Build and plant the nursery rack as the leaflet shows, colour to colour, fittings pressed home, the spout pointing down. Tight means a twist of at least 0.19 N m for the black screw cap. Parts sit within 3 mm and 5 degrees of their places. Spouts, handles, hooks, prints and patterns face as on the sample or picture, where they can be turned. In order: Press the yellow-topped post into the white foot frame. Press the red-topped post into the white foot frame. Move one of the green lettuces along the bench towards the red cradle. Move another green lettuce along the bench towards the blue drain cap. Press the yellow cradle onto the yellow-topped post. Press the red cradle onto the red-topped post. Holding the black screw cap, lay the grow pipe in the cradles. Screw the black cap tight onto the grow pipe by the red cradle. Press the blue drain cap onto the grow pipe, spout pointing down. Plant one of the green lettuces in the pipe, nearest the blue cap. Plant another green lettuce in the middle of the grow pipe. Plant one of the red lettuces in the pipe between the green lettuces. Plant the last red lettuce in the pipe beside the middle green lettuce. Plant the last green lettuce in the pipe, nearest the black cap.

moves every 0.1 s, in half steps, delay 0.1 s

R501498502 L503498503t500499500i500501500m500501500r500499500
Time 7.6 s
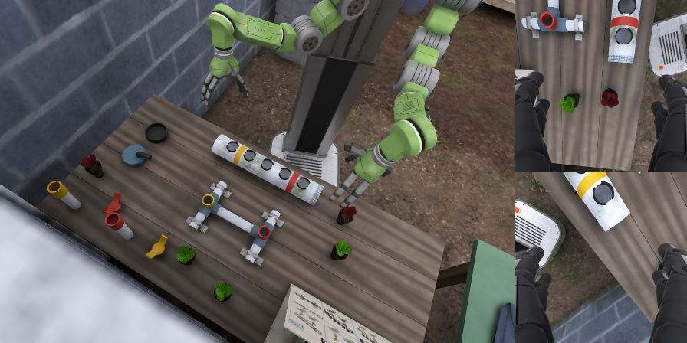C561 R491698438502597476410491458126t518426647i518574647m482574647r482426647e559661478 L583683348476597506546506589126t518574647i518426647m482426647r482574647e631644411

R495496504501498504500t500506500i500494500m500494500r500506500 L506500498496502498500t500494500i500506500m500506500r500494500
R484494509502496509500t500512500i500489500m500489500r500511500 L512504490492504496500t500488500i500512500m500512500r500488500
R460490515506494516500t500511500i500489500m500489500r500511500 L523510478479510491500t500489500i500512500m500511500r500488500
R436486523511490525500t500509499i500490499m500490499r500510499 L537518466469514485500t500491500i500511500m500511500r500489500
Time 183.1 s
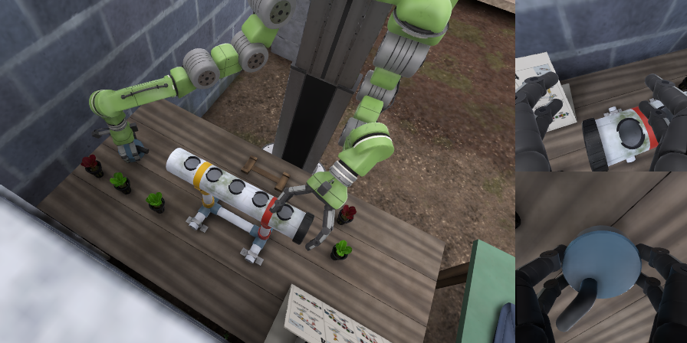C561 R405739405500600500468500595073t520456646i518545646m482545646r482456646e474670440 L539664308442562447433500574099t519558647i518443647m482443647r482558647e598682388

R503472501
R503486501
hold
hold
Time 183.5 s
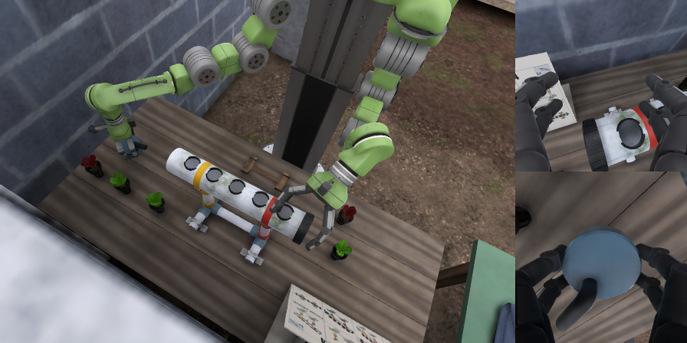C561 R405734405500600500468500595073t520456646i518545646m482545646r482456646e474668440 L539664308442562447433500574099t519558647i518443647m482443647r482558647e598682388

hold
B500499500
B499494500
B496484500
B493472500
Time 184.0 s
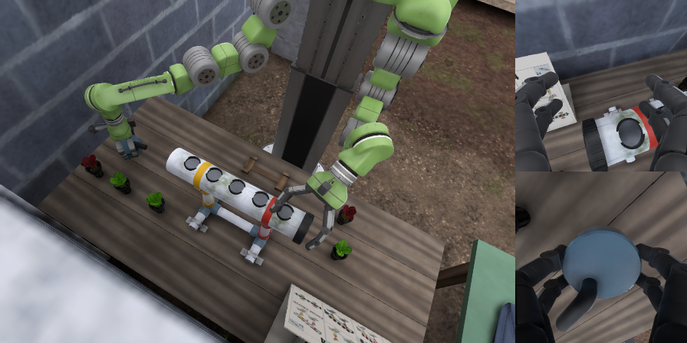C561 R405734405500600500468500595073t520456646i518545646m482545646r482456646e473668440 L539664308442562447433500574099t519558647i518443647m482443647r482558647e598682389

B491461500
B489453500
B487447500
B486443500
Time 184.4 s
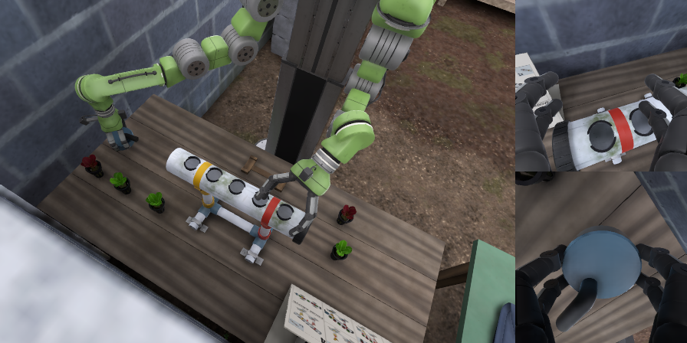C561 R393733415500600500468500595073t520456646i518545646m482545646r482456646e462668450 L528664318441562447433500574099t519558647i518443647m482443647r482558647e586682399

B487442500
Ri501429461m501429461r501570460 B487445500
Ri501429461m501429461r501570460 B488450500
Ri501429461m501429461r501570460 B490456500
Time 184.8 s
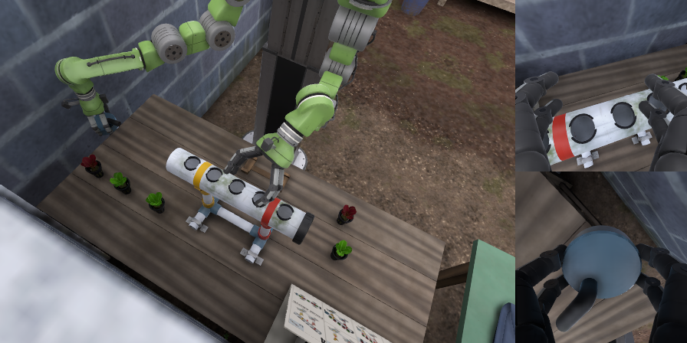C561 R374734432501600500468500595073t520456646i518545646m482545646r482456646e443668466 L508664335442562447433500574099t519558647i518443647m482443647r482558647e568682415

Ri501429461m501429461r501570460 B492465500
Ri501429461m501429461r501570460 B494475500
Ri501429461m501429461r501570460 B497487500
Ri502429461m502429461r501570460
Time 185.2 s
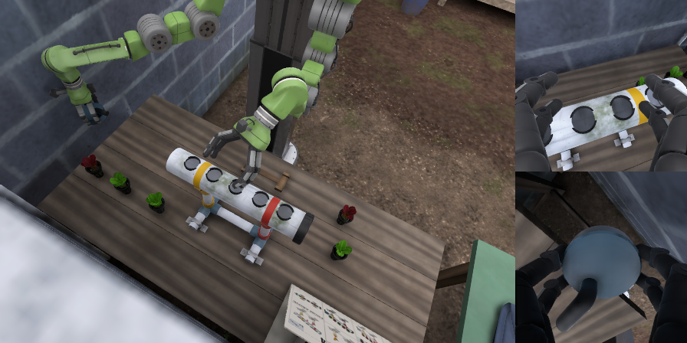C561 R362734442501600500468500595073t520456646i518545646m482545646r482456646e432668477 L496664345442562447433501574099t519558647i518443647m482443647r482558647e556682425

Ri502429461m502429461r502570460
Ri502429461m502429461r502570460
Ri502429461m502429461r502570460
Ri502429461m502429461r502570460
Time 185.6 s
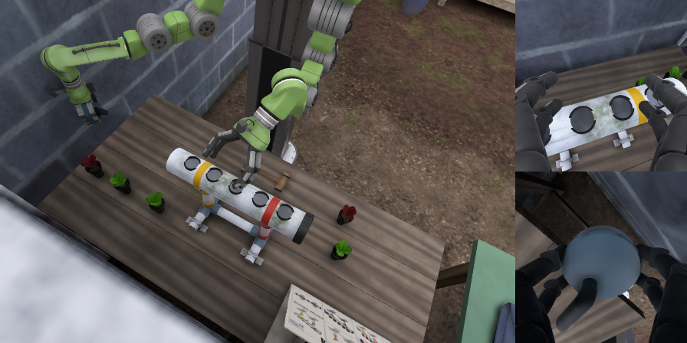C561 R362733442500600500468500595073t520456646i518545646m482545646r482456646e431668477 L497665344442562447433500574099t519558647i518443647m482443647r482558647e555682426

Ri502429461m502429461r502570460
Ri502429461m502429461r502570460
Ri502429461m502429461r502570460
Ri502429461m502429461r502570460
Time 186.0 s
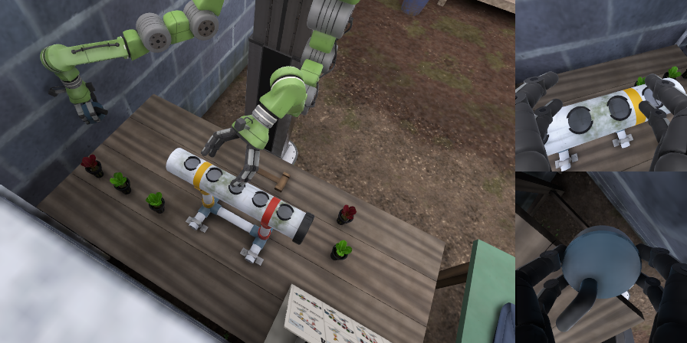C561 R361734443501600500468500595073t520456646i518545646m482545646r482456646e431668477 L496664346442562447433500574099t519558647i518443647m482443647r482558647e555682426

Ri502429461m502429461r502570460
Ri502429461m502429461r502570460e499490498 Le504492507
R506496499496496502500i502429461m502429461r502570460 L503500505498502496500
R513494495492492502500i502429461m502429461r502570460 L504500507494506494500
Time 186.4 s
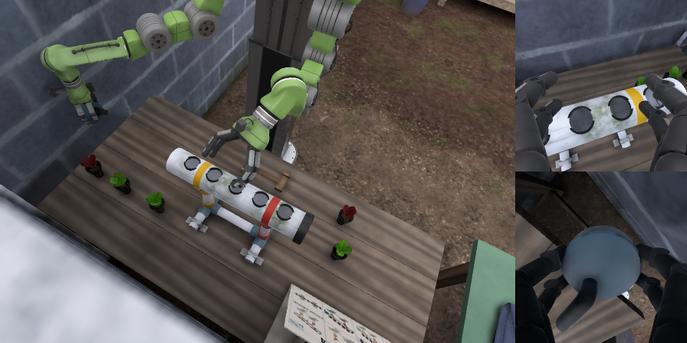C561 R362734442501600500468500595073t520456646i518545646m482545646r482456646e431667477 L496664345442562447433500574099t519558647i518443647m482443647r482558647e555682426

R526494489484486504500i502429461m502429461r502570460 L506506508491510487500
R531486481479482507500i502429461m502429461r502570460 L507504510488514482500
R539486479475478509500i502429461m502429461r502570460 L508506511485518476500
R541484476473474510500i502429461m502429461r502570460 L509506513484520474500
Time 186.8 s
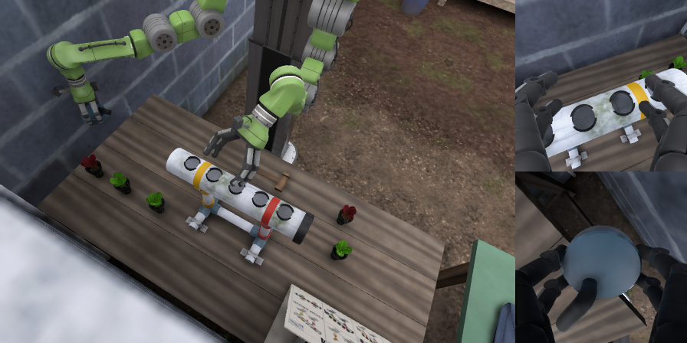C561 R366733440498600490459508591073t520456646i518545646m482545646r482456646e436670480 L496665347444564447439511578099t519558647i518443647m482443647r482558647e555681427

R541486476473472510500i502429461m502429461r502570460 L510508515483522473500
R540488477474472511500i502429461m502429461r502570460 L510508515483522473500
R540488477474474511500i502429461m502429461r502570460 L508508514483522473500
R541488476476474510500i502429461m502429461r502570460 L508508514483520473500
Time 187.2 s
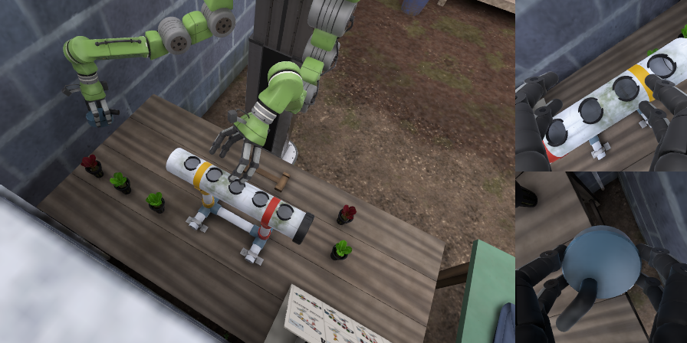C561 R374730434494596471441520578073t520456646i518545646m482545646r482456646e447676486 L498667349448568448455531584099t519558647i518443647m482443647r482558647e555682428

R541488476476472510500i502429461m502429461r502570460 L508508516484520474500
R540488477474472511500i502429461m502429461r502570460 L509508518484520474500
R540486477474472511500i502429461m502429461r502570460e519510510 L509508518483520473500e493512504
R540488477474472511500i502429461m502429461r502570460 L509508518481520474500
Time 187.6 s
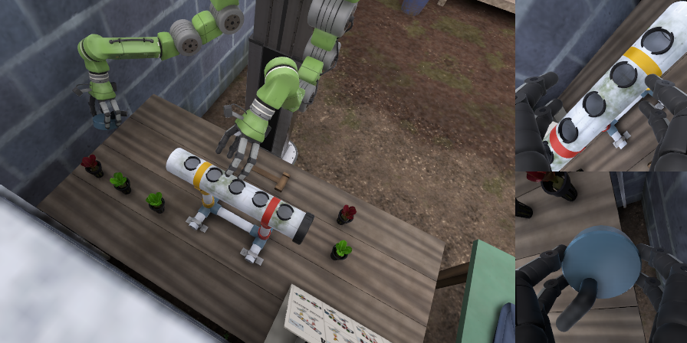C561 R382727428493588454425526561073t520456646i518545646m482545646r482456646e455681490 L500669352454571446476548584099t519558647i518443647m482443647r482558647e554683430

R540490477474472511500i503429461m503429461r502570460 L509508518481520474500
R540488477474472511500i503429461m503429461r503570460 L509508518483520473500
R540488477476472510500i503429461m503429461r503570460 L509508518484520474500
R539488475476472510500i503429461m503429461r503570460 L508508519482522475500
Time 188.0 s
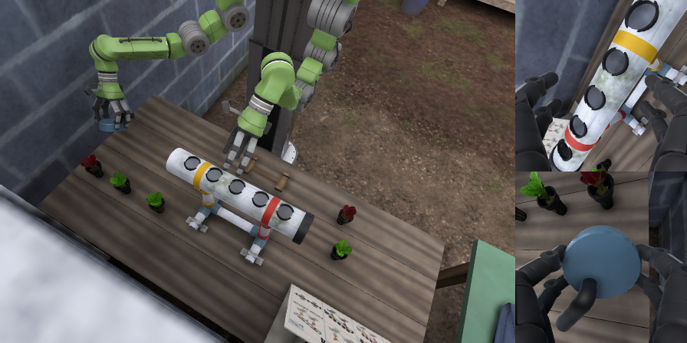C561 R389725423497580440414528542073t520456646i518545646m482545646r482456646e461684494 L501671355459572444496560580099t519558647i518443647m482443647r482558647e553685432

R539488475473472510500i503429461m503429461r503570460 L510508519481522474500
R537488476473472510500i503429461m503429461r503570460 L509510520481520474500
R538490478473472510500i503429461m503429461r503570460 L508508516483518477500
R539488475473472510500i503429461m503429461r503570460 L508506514487516480500
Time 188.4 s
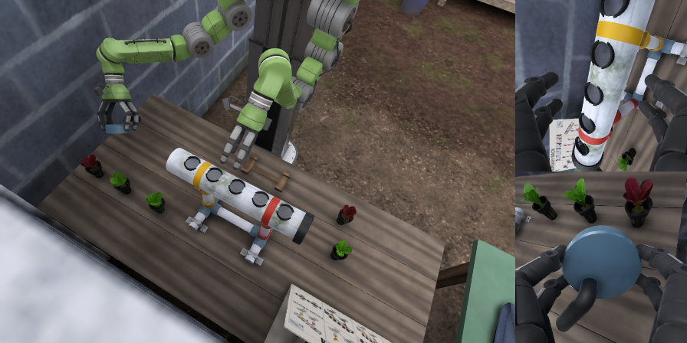C561 R398722417506566425405526516073t520456646i518545646m482545646r482456646e465686495 L503673359464571440523569568099t519558647i518443647m482443647r482558647e554689436

R539488475472472508500i503429461m503429461r503570460 L506504511490512485500
R538488473472472508500i503429461m503429461r503570460 L504504507495506491500
R539490475473472510500i503429461m503429461r503570460 L502500504498502496500
R539488475473472510500i503429461m503429461r503570460
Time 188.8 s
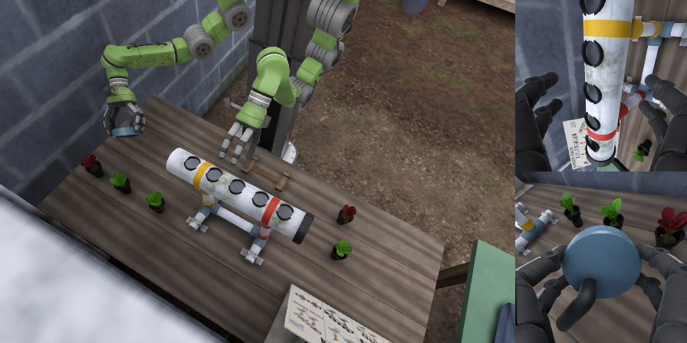C561 R406720411518551416402520492073t520456646i518545646m482545646r482456646e465688495 L504674361467571437536571560099t519558647i518443647m482443647r482558647e554691438

R539488475473474510500i503429461m503429461r503570460
R539488475472474511500i503429461m503429461r503570460
R539488475472474511500i503429461m503429461r503570460
R538488473472474511500i503429461m503429461r503570460
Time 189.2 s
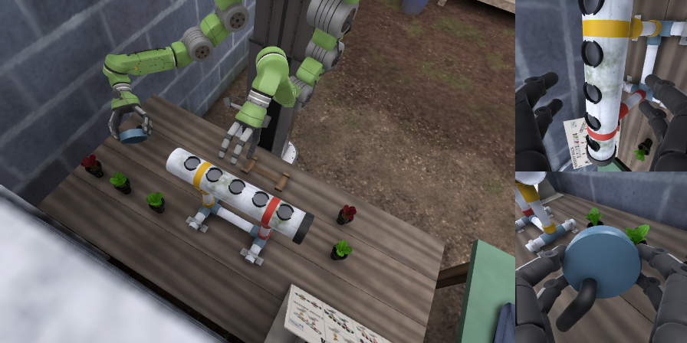C561 R414717405531536412405509470073t520456646i518545646m482545646r482456646e464690494 L504674361467571437537571560099t519558647i518443647m482443647r482558647e554690438

R538488473474474511500i503429461m503429461r503570460
R538490473474474511500i503429461m503429461r503570460 L503500501
R538488473473474512500i503429461m503429461r503570460
R538488473473474512500i503429461m503429461r503570460
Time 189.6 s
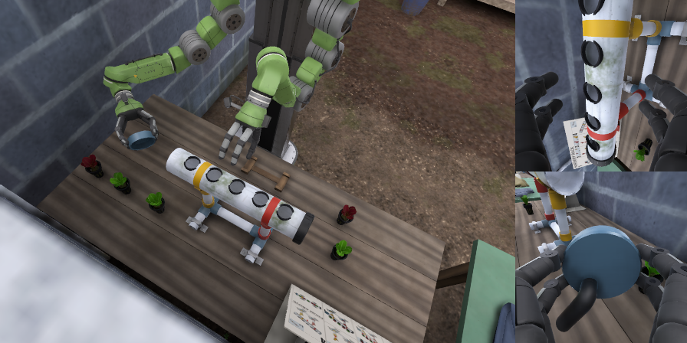C561 R422715399545523414412494452073t520456646i518545646m482545646r482456646e460691491 L504674361467571437537571560099t519558647i518443647m482443647r482558647e554690438

R538486473475474513500i503429461m503429461r503570460
R538488473475474513500i503429461m503429461r503570460
R538488473475474513500i503429461m503429461r503570460
R538488473475474513500i503429461m503429461r503570460
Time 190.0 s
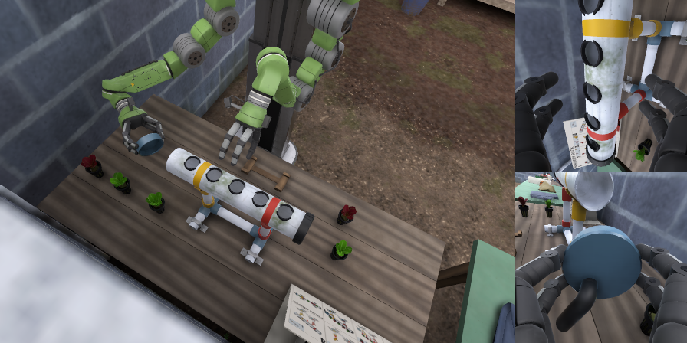C561 R429713394558513420423478441073t520456646i518545646m482545646r482456646e456691485 L504674361467571437537571560099t519558647i518443647m482443647r482558647e554690438

R538486473475474513500i503429461m503429461r503570460
R538488473474472511500i504429461m504429461r503570460
R540488472474472511500i504429461m504429461r503570460
R539486470474474511500i504429461m504429461r504570460
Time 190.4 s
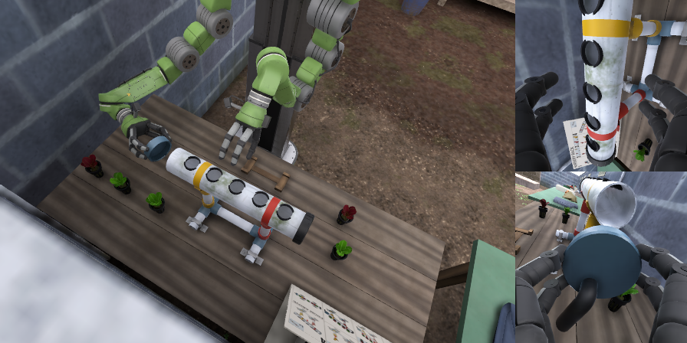C561 R438710388573504432440458432073t520456646i518545646m482545646r482456646e451689477 L504674361467571437537571560099t519558647i518443647m482443647r482558647e554690438

R536486474475476509500i504429461m504429461r504570460
R532488476479478507500i504429461m504429461r504570460
R524492485485484506500i504429461m504429461r504570460
R516494492490490503500i504429461m504429461r504570460
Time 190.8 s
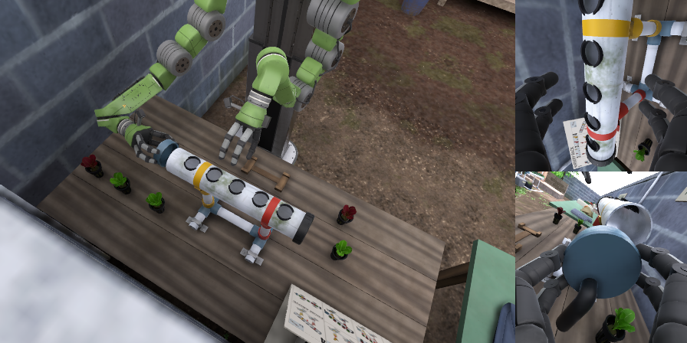C561 R446708382584498446455442432073t520456646i518545646m482545646r482456646e446685467 L504674361467571437537571560099t519558647i518443647m482443647r482558647e554691438

R508496498i504429461m504429461r504570460
Ri504429461m504429461r504570460
Ri504429461m504429461r504570460
Ri504429461m504429461r504570460
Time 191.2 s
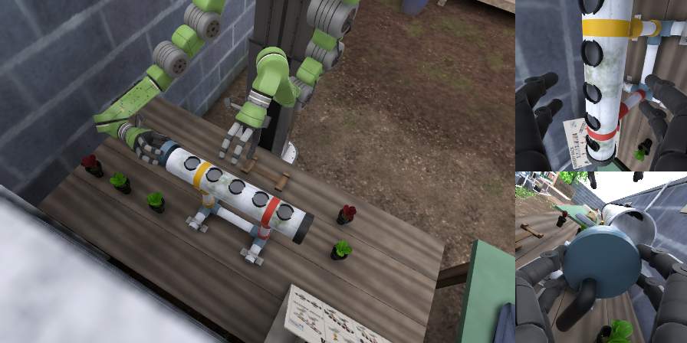C561 R448707381587497450459438433073t520456646i518545646m482545646r482456646e444683464 L504674361467571437537571560099t519558647i518443647m482443647r482558647e554691438

Ri504429461m504429461r504570460
Ri504429461m504429461r504570460
Ri504429461m504429461r504570460
R501500502i504429461m504429461r504570460
Ri504429461m504429461r504570460
Ri504429461m504429461r504570460
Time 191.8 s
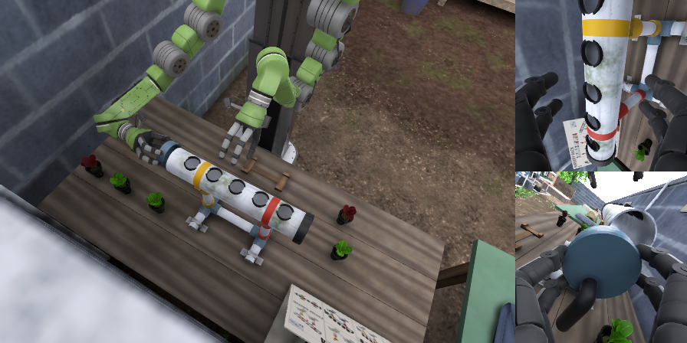C561 R447707381587497450459439433073t520456646i518545646m482545646r482456646e444683464 L504674361467571437537571560099t519558647i518443647m482443647r482558647e554690438

Ri504429461m504429461r504570460
Ri504429461m504429461r504570460
Ri504429461m504429461r504570460 L501504497
Ri504429461m504429461r504570460 L497512490
Ri504429461m504429461r504570460 L493526479
Ri504429461m504429461r504570460 L487542466t500499500
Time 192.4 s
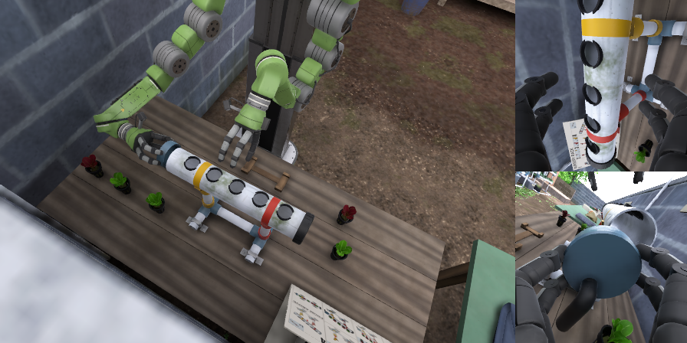C561 R447707381587497450459439433073t520456646i518545646m482545646r482456646e444683464 L503676360467571437537571560099t519558647i518443647m482443647r482558647e554691438

Ri504429461m504429461r504570460 L483550459r500499500
Ri504429461m504429461r504570460 L483552459
Ri505429461m505429461r504570460 L485546463
Ri505429461m505429461r504570460 L486540469
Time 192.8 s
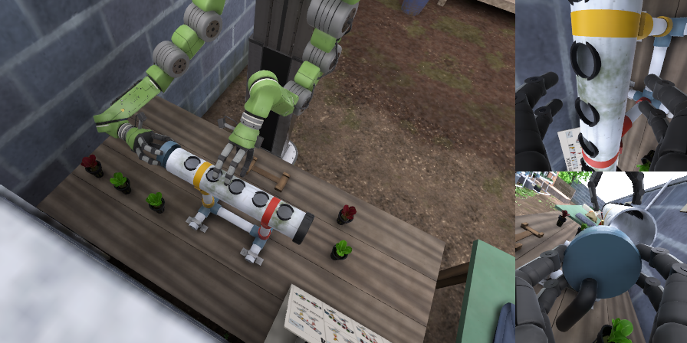C561 R447707381587497450459439433073t520456646i518545646m482545646r482456646e444683464 L499687351467571438537570561099t519557647i518443647m482443647r482557647e554694436

Ri505429461m505429461r505570460 L490532476t500497500i500504500m500504500r500496500
Ri505429461m505429461r505570460 L492522484t500487501i500518501m500518501r500482501
Ri505429461m505429461r505570460 L496512493t500496500i500505500m500505500r500494500
Ri505429461m505429461r505570460 L499504498t500503499i500496499m500497499r500504499
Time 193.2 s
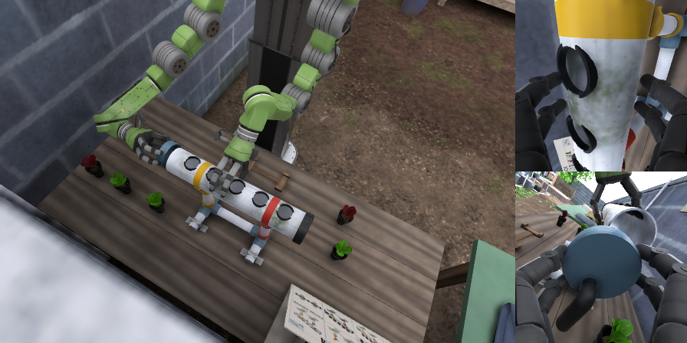C561 R447707381587497450459439433073t520456646i518545646m482545646r482456646e444683464 L497693346467571437537571561082t519550647i518452648m482452648r482548647e554695435

Ri505429461m505429461r505570460 Lt500507499m500491499r500510499
Ri505429461m505429461r505570460 Lt500503500i500499500m500499500r500501500
Ri505429461m505429461r505570460 Lt500494500i500508500m500508500r500491500
Ri505429461m505429461r505570460 Lt500488500i500512500m500512500r500488500
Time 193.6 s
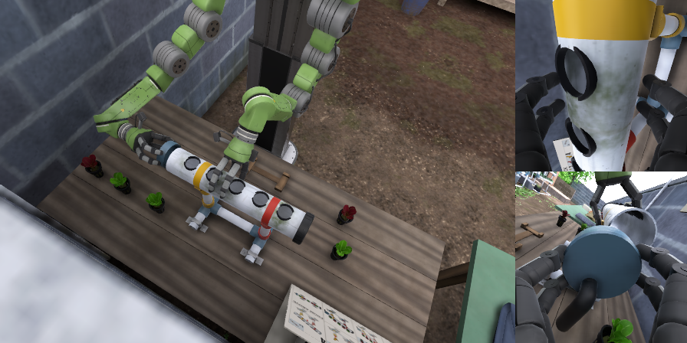C561 R447707381587497450459439433073t520456646i518545646m482545646r482456646e444683464 L497693346467571437537571560094t519555646i518446647m482446647r482554647e554696435

Ri505429461m505429461r505570460 Lt500486500i500511500m500511500r500489500
Ri505429461m505429461r505570460 Lt500491500i500505500m500500499r500501500
Ri505429461m505429461r505570460 Li500518498m500518498r500482498
Ri505429461m505429461r505570460 Lt500472495i500548486m500549486r500452486
Ri505429461m505429461r505570460 Lt500452483i500569464m500569464r500431464
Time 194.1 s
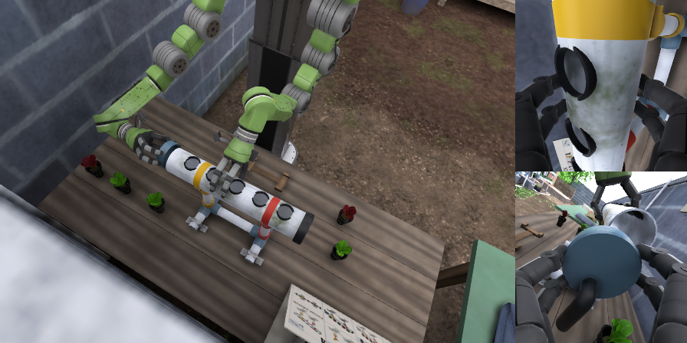C561 R447707381587497450459439433073t520456646i518545646m482545646r482456646e444683464 L497693346467571437537571560075t519546647i518455647m482454646r482546647e554696435

Ri505429461m505429461r505570460 Lt500447479i500571458m500571458r500427457
Ri505429461m505429461r505570460 L504498503i500570459m500570459
Ri505429461m505429461r505570460 Lr500428458
Ri505429461m505429461r505570460
Ri505429461m505429461r505570460
Ri505429461m505429461r505570460
R504490498498500501500i505429461m505429461r505570460
R505480488496500502500i505429461m505429461r505570460
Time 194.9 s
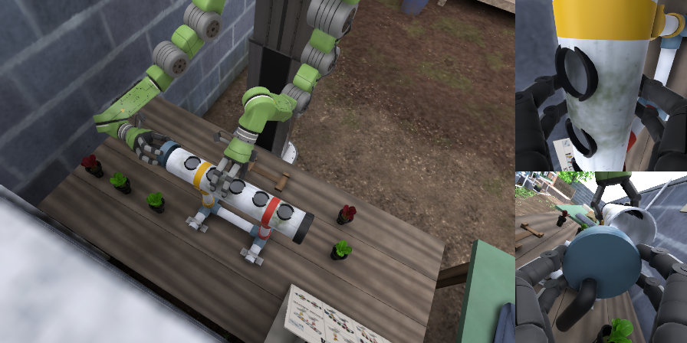C561 R447707381587497450459439433073t520456646i518545646m482545646r482456646e444683464 L497693346467571437537571560072t519544646i518457646m482457646r482544646e554696435

R507466478495500503500i505429461m505429461r505570460
R506454472493500504500i505429461m505429461r505570460
R509454470493500504500i506429461m506429461r505570460
R514460472495500503500i506429461m506429461r505570460
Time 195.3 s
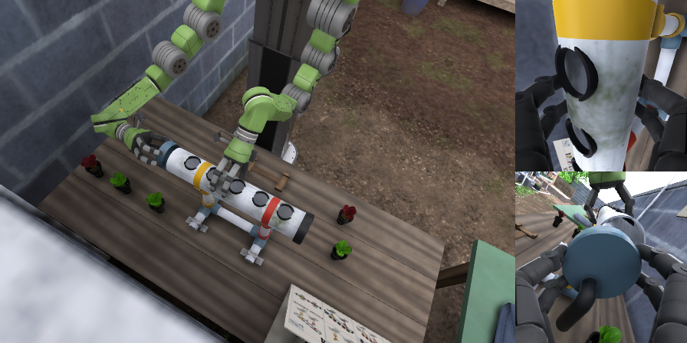C561 R448701376587497450460436435073t520456646i518545646m482545646r482456646e444681462 L497693346467571437537571560072t519544646i518457646m482457646r482544646e554696435

R521474480496500502500i506429461m506429461r505570460
R520488487i506429461m506429461r506570460
R519498492i506429461m506429461r506570460
R517498493i506429461m506429461r506570460
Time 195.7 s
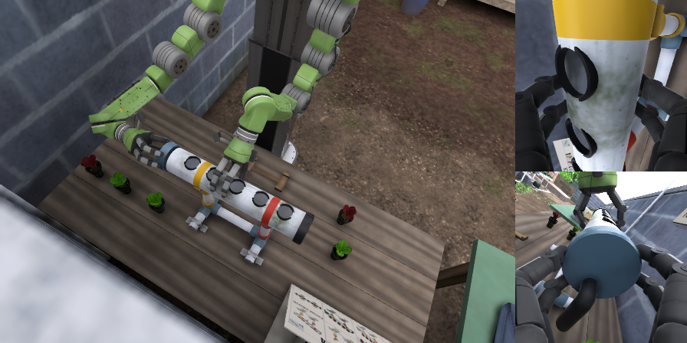C561 R451696371587497451461433436073t520456646i518545646m482545646r482456646e446680460 L497693346467571437537571560072t519544646i518457646m482457646r482544646e554696435

R518496495i506429461m506429461r506570460
R518496495i506429461m506429461r506570460
R520496491t499551480i506429462m506429461r506569460
R522498490i506429462m506430461r506569460
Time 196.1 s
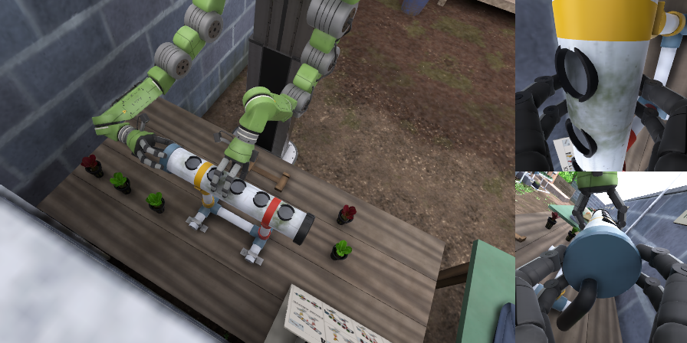C561 R454696370587496451461433436073t520456646i518545646m482545646r482456646e447681460 L497693346467571437537571560072t519544646i518457646m482457646r482544646e554696435

R515498494i506430463m506430462r506569461
R510498497i506430463m506430462r506569461
Ri506430462m506430462r506569461
Rt498550481i506430463m506430463r506569462
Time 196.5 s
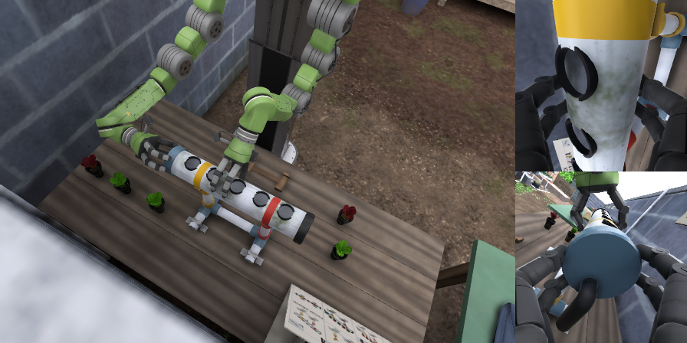C561 R457696368587496451461433436073t520456646i518545646m482545646r482456646e449681459 L497693346467571437537571560072t519544646i518457646m482457646r482544646e554696435

R504498503i506430463m506430463r506569462
Ri506430463m506430463r506569462
Ri506430462m506430462r506569461
R504498500i506430462m506430462r506569461 L498498505
R510498497t499551480i506430462m506430461r506569461 L495498507
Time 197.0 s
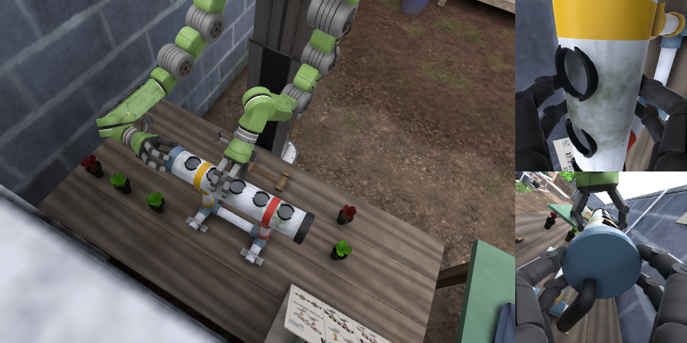C561 R457696368587497450461433436073t519456646i518545646m482546646r482456646e449681459 L497693346467571437537571560072t519544646i518457646m482457646r482544646e554696435

R513498495i506429462m506430461r506569461 L490498510
R517498493i506430462m506430461r506569461 L486498512
R522498490 L482498514
R527498490t500551480m500430462r500569462 L479498516
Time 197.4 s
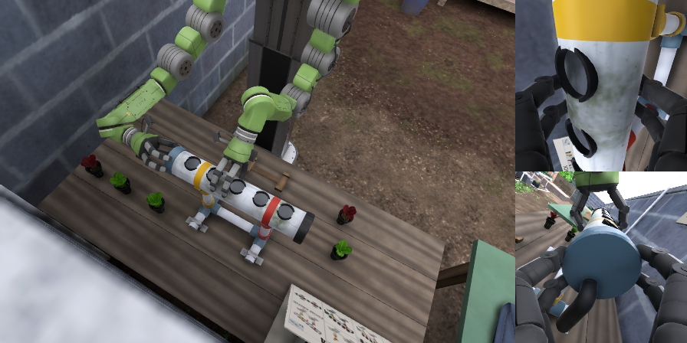C561 R457696368587497450461433436073t519456646i518545646m482545646r482456646e449681459 L497693346468571437537571560072t519544646i518457646m482457646r482544646e553696435

R527498490 L477498517
Rt499550482i500431465m500431465r500569465
R520498491t499548484i500432467m500432467r500567467 L482498514
R514498497t499546485i500434469m500434469r500565469 L490498510
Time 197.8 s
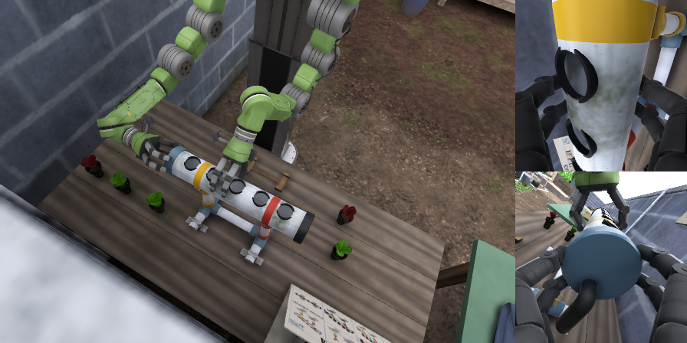C561 R458695368587497450461433437073t520456645i518545646m482545646r482456645e449681459 L496693346469571436537570561072t518544646i518457646m482457646r482544646e553695435

R507498501t499545486i500435471m500435471r500564471 L498498505
R500498504 L505498502
R498500505t499544487i500436472m500436472r500563472 L507498501
L507498501
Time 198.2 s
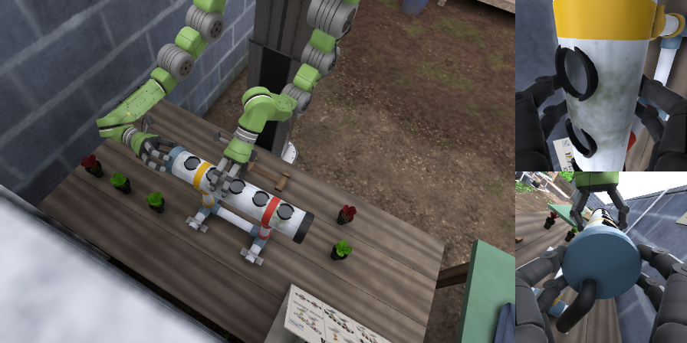C561 R457695368587497450461433436073t519456645i518545646m482545646r482456645e449681459 L497693346467571437537571560072t519544646i518457646m482457646r482544646e554696435

Rt499545486i500435471m500435471r500564471
R497500504i500434470m500434470r500565470
Rt499546485r500565469
hold
L505498502
R502498504t499544486i500436472m500436472r500563472 L504498503
Rt499522497i500465494m500465494r500534494 L502498504
R501500502t500499500i500500501m500500501r500500501
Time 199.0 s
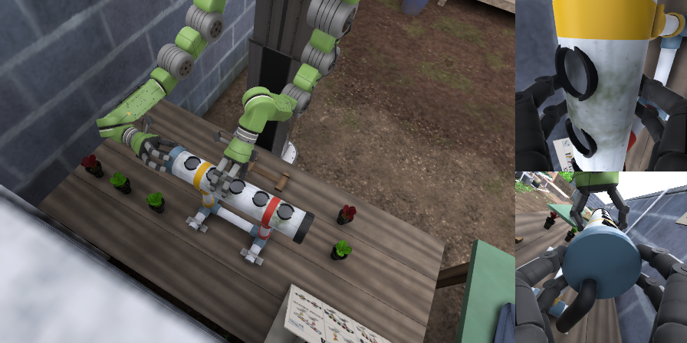C561 R457695368587497450461433437073t519456645i518545646m482545646r482456645e449681459 L497693346467571437537571560072t519544646i518457646m482457646r482544646e554696435

Ri500501500m500501500r500499500
Rt500499500i500501500m500501500r500499500
Rt500499500i500501500m500501500r500499500
Rt500498500i500502500m500502500r500498500
Rt499493500i500506500m500506500r500494500
Rt499493501i500506500m500505500
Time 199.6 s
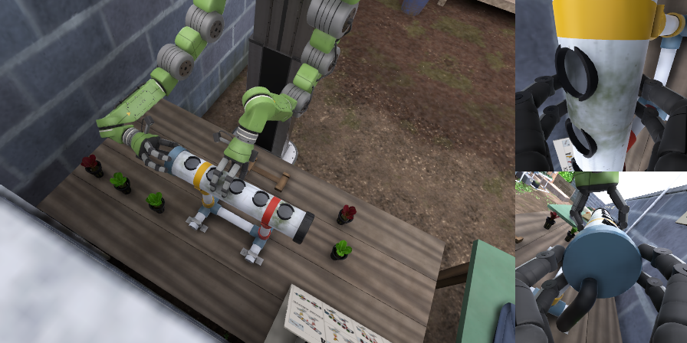C561 R457696368587496450461433436081t520453645i518549646m482549647r482453646e449681459 L497693346467571437537571560072t519544646i518457646m482457646r482544646e554696435

Rt499496501i500502500m500502500r500497500
Rt500500501i500499500m500499500
Ri500498500
hold
Rt500501500
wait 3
Rr500500501
R502496504
hold
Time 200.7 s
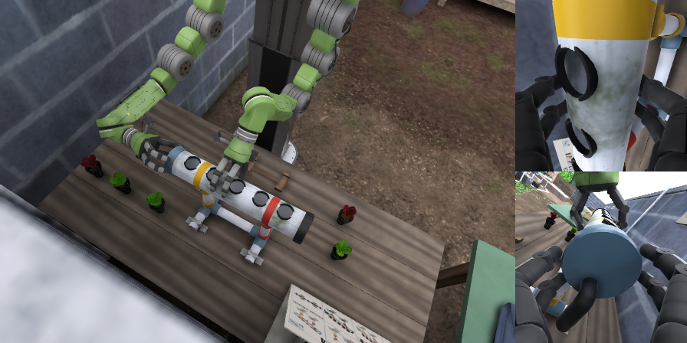C561 R457696368587496450461433436089t519448647i518552647m482552647r482448646e449681459 L497693346467571437537571560072t519544646i518457646m482457646r482544646e554696435

hold
R502498504t500499500i500501500m500501500r500499500
R495498507t500495500i500504500m500505500r500495500 L503494501502500499500
R484498513 L503492501505500497500
R467500522 L503490501507500496500
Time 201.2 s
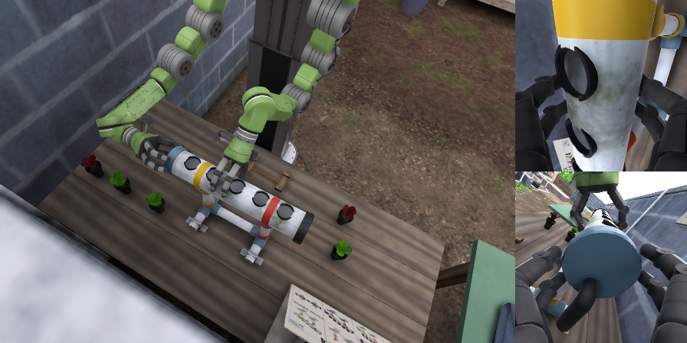C561 R457696368587496450461433436090t519447647i518553647m482553647r482447647e449681459 L497693346467571437537571560072t519544646i518457646m482457646r482544646e554695435

R451500531i500502500m500501500 L503492501505500497500
R445500536 L501498502
R446500535 L501502502t499459488i500559475m500559475r500440475
R460500528 L501502502t500485499i500523497m500523497r500477497
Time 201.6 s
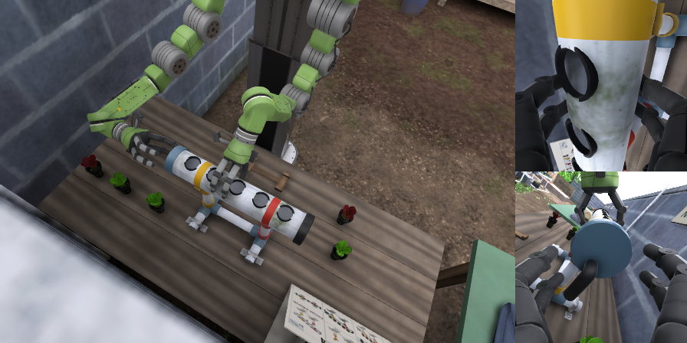C561 R447696373587496450461433437098t519443647i518557647m482557647r482443647e444680461 L497693346469574441539567563072t519544646i518457646m482457646r482544646e552694433

R475498518 Lt500501500i500500501m500500501r500501500
L504500503t501501500i500499500m500499500r500501500
R499500503 Lt500501500i500499500m500499500r500501500
Lt500502500i500499500m500499500r500501500
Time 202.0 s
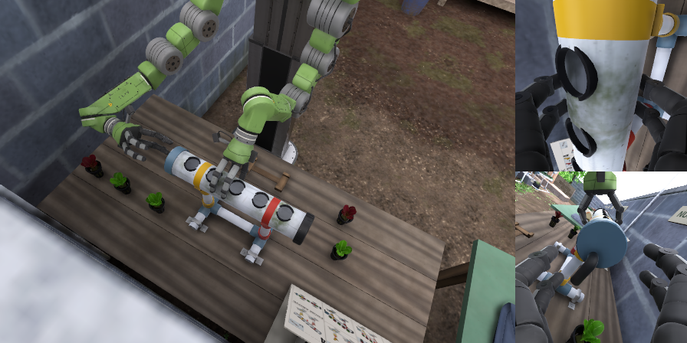C561 R441696377587496450461433437098t519443647i518557647m482557647r482443647e440678461 L497693346469574440539567563076t519546646i518455647m482455647r482546646e552694433

Lt500505500i500495500m500495500r500505500
Lt500508500i500491500m500491500r500509500
Lt500505500r500506500
Li500496500m500496500
